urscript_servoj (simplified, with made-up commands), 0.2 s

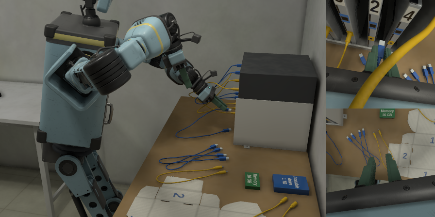R joints 145 68 -104 130 99 -90 61, 375 -299 1217, 38 -1 -92, -1 -100 1, 22. L joints 80 24 -84 100 24 -65 68, 576 20 988, 74 -24 -63, -30 -95 0, 13. Torso joints 501. Base. Camera 222 -1498 1632, 5 92 -39, 100 -6 -2
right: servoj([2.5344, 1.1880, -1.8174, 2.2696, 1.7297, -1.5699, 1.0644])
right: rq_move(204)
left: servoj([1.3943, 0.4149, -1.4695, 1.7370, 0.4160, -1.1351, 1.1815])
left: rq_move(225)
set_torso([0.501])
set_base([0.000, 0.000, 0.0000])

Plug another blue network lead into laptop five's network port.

right: servoj([2.5333, 1.1869, -1.8182, 2.2692, 1.7293, -1.5693, 1.0648])
left: servoj([1.4127, 0.4860, -1.4554, 1.7103, 0.4738, -1.0571, 1.1192])
left: rq_move(255)
set_base([0.000, 0.000, -0.0002])
